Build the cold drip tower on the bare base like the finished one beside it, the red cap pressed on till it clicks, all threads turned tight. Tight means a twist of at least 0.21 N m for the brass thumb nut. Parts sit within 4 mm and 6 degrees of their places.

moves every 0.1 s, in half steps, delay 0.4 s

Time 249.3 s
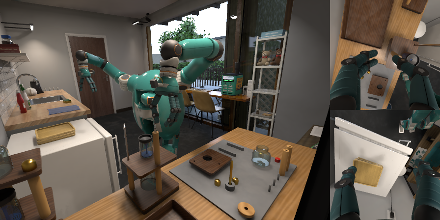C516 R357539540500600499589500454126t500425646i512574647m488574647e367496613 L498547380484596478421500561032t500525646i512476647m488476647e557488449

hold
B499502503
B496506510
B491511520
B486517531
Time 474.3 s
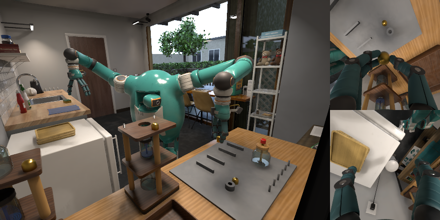C516 R361539502500600499595500469126t500425646i512574647m488574647e358496576 L555574405500600499506499400017t500517645i512483646m488482646e600506464

L403454486500458500500
L398468486500462500500
L395474484500462500500
L395478484500464500500e422470455
L394478486499464502500e416470459
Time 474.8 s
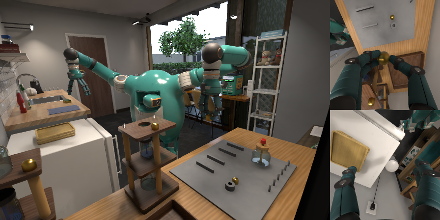C516 R361539502500600499595500469126t500425646i512574647m488574647e358496576 L540551403500600499545499411017t500517645i512483646m488482646e592499456

L396476487499464502500e417474466
L397478485499464502500e411480468
L397476485499464502500e405482472
L396476487499464502500e402482479
L398480488502464501500
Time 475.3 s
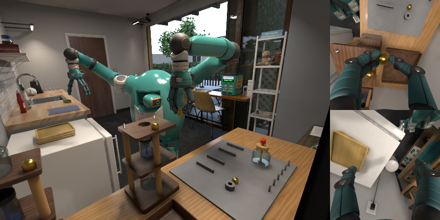C516 R361539502500600499595500469126t500425646i512574647m488574647e358496576 L511543398501600499573499432017t500517645i512483646m488482646e571491443

L397474485500464500500
L398480486500462500500
L405498487499460502500
L417516488499460502500
L449532492498468499500
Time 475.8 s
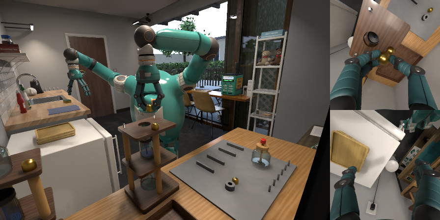C516 R361539502500600499595500469126t500425646i512574647m488574647e358496576 L482537394500600500592500462017t500517645i512483646m488482646e544486435

L480538495498478499500
L498526499499490502500
hold
L500500500
hold
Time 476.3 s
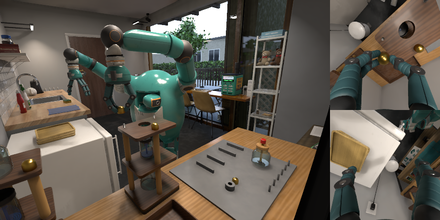C516 R361539502500600499595500469126t500425646i512574647m488574647e358496576 L459538391501600500600499496017t500517645i512483646m488482646e519489434

L500500500500500500500
hold
hold
hold
L500508515
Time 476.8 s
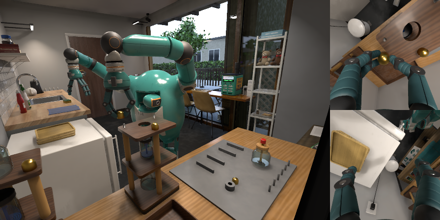C516 R361539502500600499595500469126t500425646i512574647m488574647e358496576 L459542391500600500600500501017t500517645i512483646m488482646e519490434

L501518531
L502522534
L500526529502500501500
L499526517
L499524506
hold
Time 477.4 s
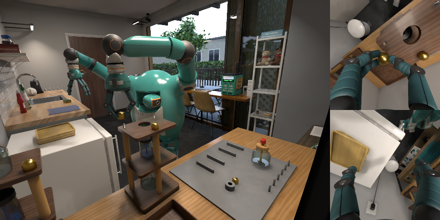C516 R361539502500600499595500469126t500425646i512574647m488574647e358496576 L459544394500600500600500501017t500517645i512483646m488482646e522489434

L502504501
hold
hold
L498508499
L498516499
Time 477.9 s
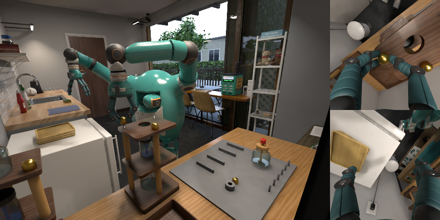C516 R361539502500600499595500469126t500425646i512574647m488574647e358496576 L459550398500600500600500501017t500517645i512483646m488482646e525490433

L500518500
L500516500
L500510500
hold
hold
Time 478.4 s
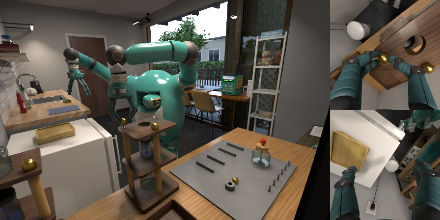C516 R361539502500600499595500469126t500425646i512574647m488574647e358496576 L459552398500600500600500501017t500517645i512483646m488482646e525491432

L501504498501548498500
L501504498500598500500
L499504497500616500500
L501504498498616499500
L500504500498618499500e501514494
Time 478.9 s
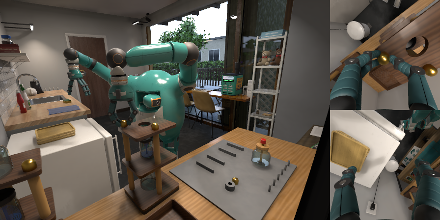C516 R361539502500600499595500469126t500425646i512574647m488574647e358496576 L459553399500600500600500501017t500517645i512483646m488482646e525491432

L500504500500618500500
L500504500500618500500
L500504500500618500500
L499504502499618497500
L499504502499618497500
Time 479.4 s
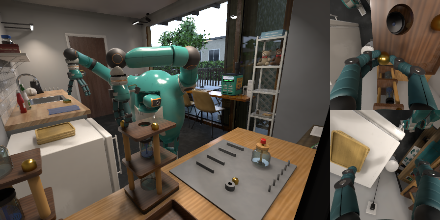C516 R361539502500600499595500469126t500425646i512574647m488574647e358496576 L458553398500600500554500416017t500517645i512483646m488482646e526496430

L501504503500618500500
L502504501500618500500e502510496
L502504501500618500500
L504504502500616500500
L504504502501618498500
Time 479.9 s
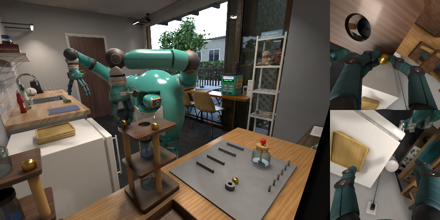C516 R361539502500600499595500469126t500425646i512574647m488574647e358496576 L458553398500600500448500414017t500517645i512483646m488482646e526500428

L504504502501618498500
L504504502500618500500
L505504503500616500500
L506504501500618500500
L504504500500618500500
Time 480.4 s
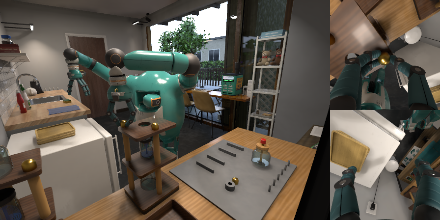C516 R361539502500600499595500469126t500425646i512574647m488574647e358496576 L457553398500600500400500508017t500517645i512483646m488482646e526504427

L505504498500618500500
L505504498498616499500e503504497
L505504498498618499500
L505504498501618498500
L505502498501618498500
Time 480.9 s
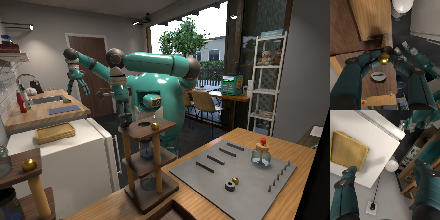C516 R361539502500600499595500469126t500425646i512574647m488574647e358496576 L457554399500600500462500593017t500517645i512483646m488482646e526507426

L503504497500610500500
L503504497500568500500
L503502497500526500500
hold
hold
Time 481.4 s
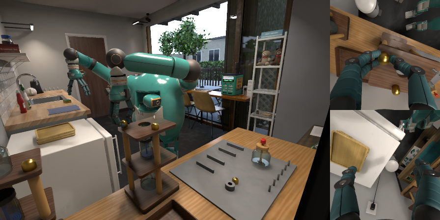C516 R361539502500600499595500469126t500425646i512574647m488574647e358496576 L458554399500600500565500576017t500517645i512483646m488482646e526509425

L503504499t500484494i500514495m500513496
Lt500494498i500505499m500504499
Lt500501500i500499500m500499500
Lt500502500i500498500m500498500
Lt500503500i500497500m500497500
Lt500504500i500497500m500496500
Lt500505500i500496500m500495500
Li500496500m500497500
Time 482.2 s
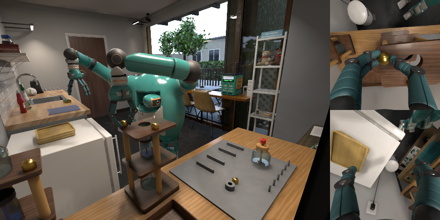C516 R361539502500600499595500469126t500425646i512574647m488574647e358496576 L458554399500600500585500552019t500518645i512482646m488481646e527510425

Lt500503500m500499500
Li500499500
L498500499500492500500
L498500499500454500500
L500500500500412500500
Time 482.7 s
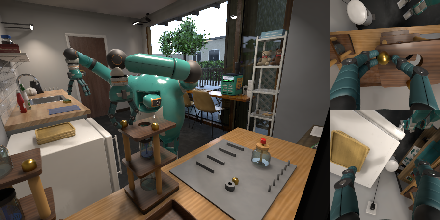C516 R361539502500600499595500469126t500425646i512574647m488574647e358496576 L459554399500600500585500552030t500524645i512477647m488476646e527510425

L500500500501394498500
L500500500501390498500
L500500500500392500500e502484505
L500498500500390500500
L500498500500390500500
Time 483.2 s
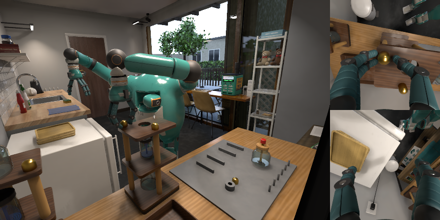C516 R361539502500600499595500469126t500425646i512574647m488574647e358496576 L458554399500600500563500578033t500526645i512476647m488476646e527510425

L500502500500390500500
L500500500500390500500
L500500500500390500500
L500500500500392500500
L498498499500390500500
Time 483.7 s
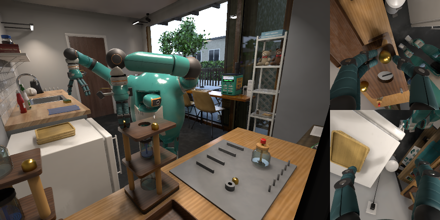C516 R361539502500600499595500469126t500425646i512574647m488574647e358496576 L459554399501600501464500593033t500526645i512476647m488476646e526507426

L498500499500390500500
L500500500500390500500
L502500501501390498500e499482506
L500500500500392500500
L499498497500390500500
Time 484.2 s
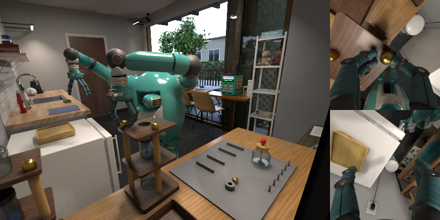C516 R361539502500600499595500469126t500425646i512574647m488574647e358496576 L458554398500600500401500516033t500526645i512476647m488476646e527504427

L500500500500390500500
L500500500500390500500
L500500500500392500500
L500498500500390500500
L500498500500390500500e496480509
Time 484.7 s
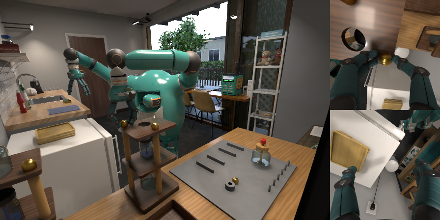C516 R361539502500600499595500469126t500425646i512574647m488574647e358496576 L458554398500600500437500423033t500526645i512476647m488476646e526501428

L500500500500392500500
L498500499500390500500
L500502500502388501500
L500500500500390500500
L500498500500390500500
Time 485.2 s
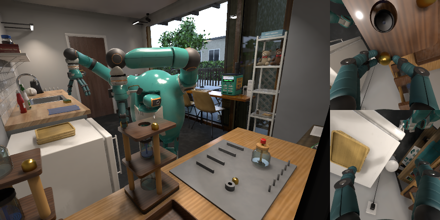C516 R361539502500600499595500469126t500425646i512574647m488574647e358496576 L458554398501600500534500406033t500526645i512476647m488476646e526497430

L500500500500398500500
L500500500500438500500
L500500500500478500500
hold
hold
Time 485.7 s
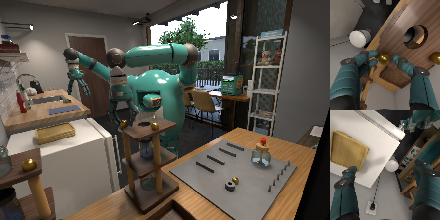C516 R361539502500600499595500469126t500425646i512574647m488574647e358496576 L458553398501600500599500483033t500526645i512476647m488476646e525492432

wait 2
Lt500492500i500508500m500508500
Lt500498500i500501500m500501500
Lt500495499i500504499m500504499
Lt500495500i500505500m500505500
Lt500495500i500505500m500504500
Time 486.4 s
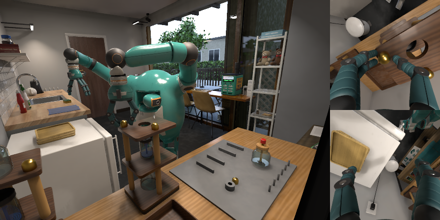C516 R361539502500600499595500469126t500425646i512574647m488574647e358496576 L458553398500600500599500511033t500526645i512476647m488476646e524491432

Lm500504500
Lt500499500i500501500m500501500
Lt500495498i500504499m500503499
Lt500491497i500507498m500506498
Lt500490496i500507497
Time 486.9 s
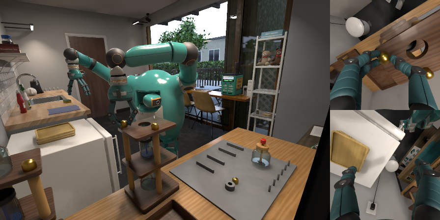C516 R361539502500600499595500469126t500425646i512574647m488574647e358496576 L458553398500600500599500511020t500519646i512482647m488482647e524491432

L500500500500524500500t500490496i500508497m500507498
L500500500500570500500m500507498
L500500500500600500500
L500500500500608500500
L500500500500610500500t500492497i500507498m500506498e503510495
L500500500500612500500t500493498i500506499
L501500503500610500500t500492497i500506498
L501500503500610500500t500491497i500507498m500507498
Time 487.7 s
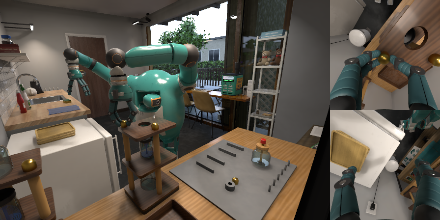C516 R361539502500600499595500469126t500425646i512574647m488574647e358496576 L458553398500600500594500467017t500517645i512483646m488483646e525493431

L502500501500610500500
L504500502500610500500t500490496
L504500502500608500500
L504500502498610499500
L504500502498610499500
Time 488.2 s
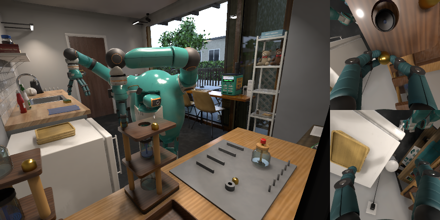C516 R361539502500600499595500469126t500425646i512574647m488574647e358496576 L458553398500600500519500402017t500518645i512483646m488483646e526497429

L504500500501610498500
L504500500501610498500
L504500500500608500500e503506497
L504500500500610500500
L504500500500610500500
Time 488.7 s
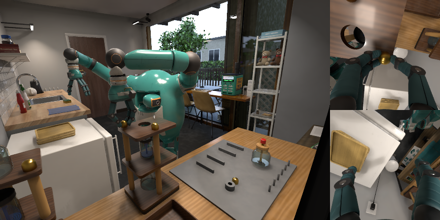C516 R361539502500600499595500469126t500425646i512574647m488574647e358496576 L458553398500600500425500434017t500519645i512484646m488484646e526502428

L505500498500610500500
L505500498498608499500
L505500498498610499500
L505502498500610500500
L503502497500610500500
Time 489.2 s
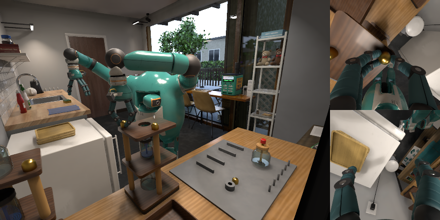C516 R361539502500600499595500469126t500425646i512574647m488574647e358496576 L458553399500600501405500532017t500519645i512484646m488484646e526505427

L503500497500608500500
L503500497500608500500
L503502497498610499500e500502500
L503500497498610499500
L503500497500608500500
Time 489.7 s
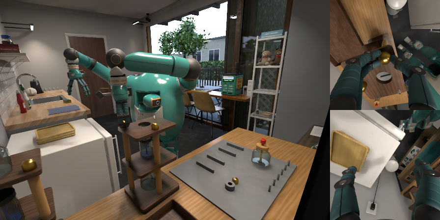C516 R361539502500600499595500469126t500425646i512574647m488574647e358496576 L458554399500600500480500598017t500519645i512484646m488484646e526508426

L503502497500584500500
L502500496500542500500
L501500498
hold
hold
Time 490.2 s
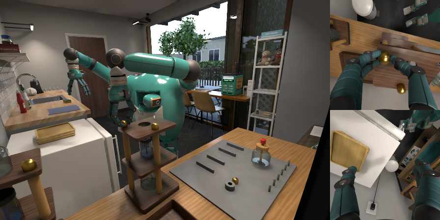C516 R361539502500600499595500469126t500425646i512574647m488574647e358496576 L458554399500600500574500567017t500518645i512483646m488484646e526510425

hold
Lt500492497i500505498m500504498
Lt500497499i500502499m500501499
Lt500501500i500499500m500499500
Lt500502500i500498500m500498500
Lt500503500i500497500m500497500
Lt500504500i500496500m500496500
Lt500505500i500494500m500495500
Lm500496500
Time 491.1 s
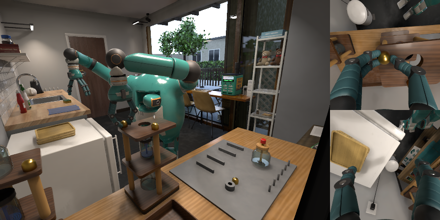C516 R361539502500600499595500469126t500425646i512574647m488574647e358496576 L458554399500600500585500552019t500519645i512483646m488483646e526510425

Li500497500
L500500500m500498500
L500500500500492500500
L500500500500454500500
L500500500500414500500
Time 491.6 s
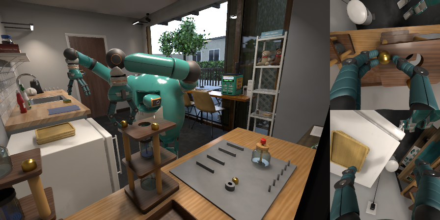C516 R361539502500600499595500469126t500425646i512574647m488574647e358496576 L458554398500600500585499552030t500525645i512476647m488477646e526510425

L500500500500394500500
L500500500500392500500
L500500500500390500500
L500500500500390500500e501486503
L500500500500392500500
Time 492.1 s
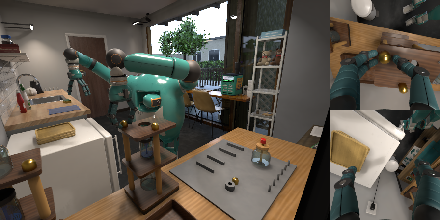C516 R361539502500600499595500469126t500425646i512574647m488574647e358496576 L458554398500600500562500578033t500525645i512475647m488476646e526510425

L500500500500392500500
L500500500500390500500
L500500500500390500500
L500500500500390500500
L499500502500390500500
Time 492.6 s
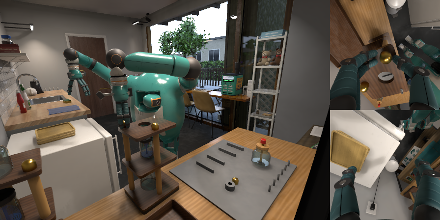C516 R361539502500600499595500469126t500425646i512574647m488574647e358496576 L458554398500600500465500594033t500525645i512475647m488476646e526507426

L499500502500390500500e499484506
L500500500500388500500
L501498498500390500500
L500502500502392501500
L500500500500390500500
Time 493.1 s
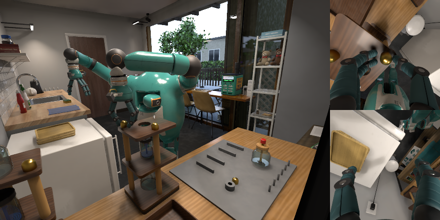C516 R361539502500600499595500469126t500425646i512574647m488574647e358496576 L458554398500600500401500516033t500525645i512475647m488476646e527505427

L500500500500390500500
L500498500500390500500
L500498500500390500500e497480507
L500500500500390500500
L500500500500390500500
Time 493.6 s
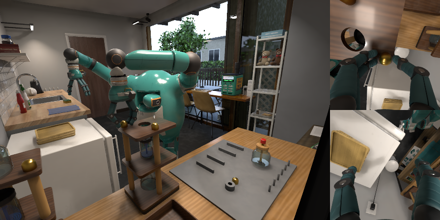C516 R361539502500600499595500469126t500425646i512574647m488574647e358496576 L458554398500600500437500423033t500525645i512475647m488476646e526501428

L500500500502392501500
L500500500500392500500
L500500500500390500500
L500500500500390500500
L500500500500390500500
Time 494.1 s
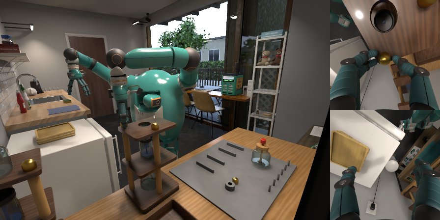C516 R361539502500600499595500469126t500425646i512574647m488574647e358496576 L458554398500600500536500407033t500525645i512475647m488476646e526497430

L500500500500400500500e493480510
L500500500500436500500
hold
hold
L500500500500500500500
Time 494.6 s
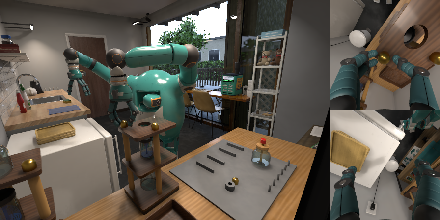C516 R361539502500600499595500469126t500425646i512574647m488574647e358496576 L458554398500600500599500483033t500525645i512475647m488476646e525493431

hold
Lt500496500i500504500m500503500
Lt500490500i500510500m500510500
Lt500497499i500503499m500502500
Lt500498500i500502500m500501500
Li500501500m500504500
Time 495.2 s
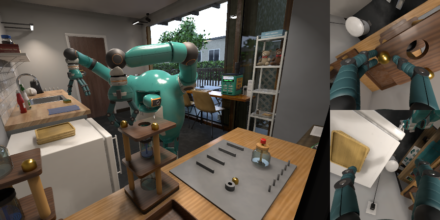C516 R361539502500600499595500469126t500425646i512574647m488574647e358496576 L458554398501600500599499512033t500525645i512475647m488476646e524491432

Lt500501500i500500501m500504500
Lt500501500m500504500
Lt500498500i500502500m500501500
Lt500494499i500505498m500503499
Lt500495499i500504498m500502499
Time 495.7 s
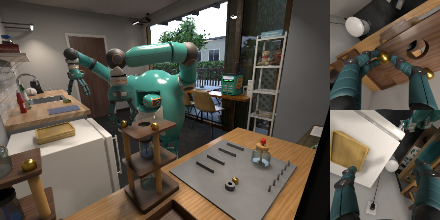C516 R361539502500600499595500469126t500425646i512574647m488574647e358496576 L458554398501600500599499512022t500520645i512480647m488482646e524491432

L500500500500508500500m500503499
L500500500500546500500t500495498i500504498m500504498
L500500500500588500500t500494498i500505499
L500500500500606500500
L502500501500610500500i500506499m500504499
L502500501500610500500
L502500501500610500500t500494498
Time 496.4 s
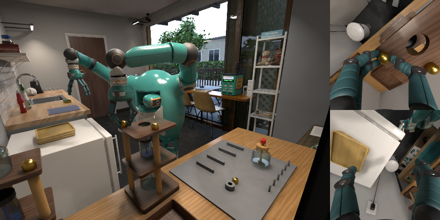C516 R361539502500600499595500469126t500425646i512574647m488574647e358496576 L458554398500600500599500487019t500519645i512481646m488484646e525492432

L502500501500610500500t500493498m500505499
L502500501500610500500t500492497i500506498m500506498
L502500501501610498500
L504500502501610498500t500491497
L504500502500608500500e503506497
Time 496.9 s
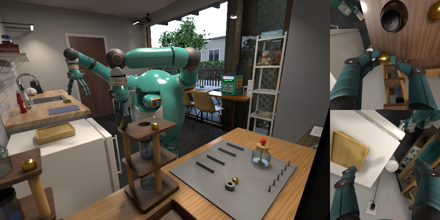C516 R361539502500600499595500469126t500425646i512574647m488574647e358496576 L458554398500600500539500408018t500519645i512483646m488484646e526497430

L504500502500610500500
L504500500498610499500
L504500500500610500500
L504500500500610500500
L504500500500612500500
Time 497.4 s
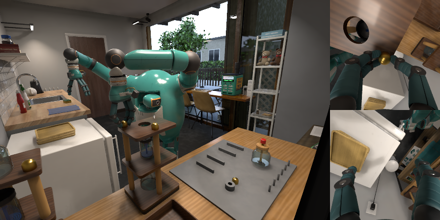C516 R361539502500600499595500469126t500425646i512574647m488574647e358496576 L458554398500600501441501419018t500519645i512483646m488484646e526501428

L504500500500608500500
L505500498500610500500
L505500498498608499500
L505500498498610499500
L505500498500610500500
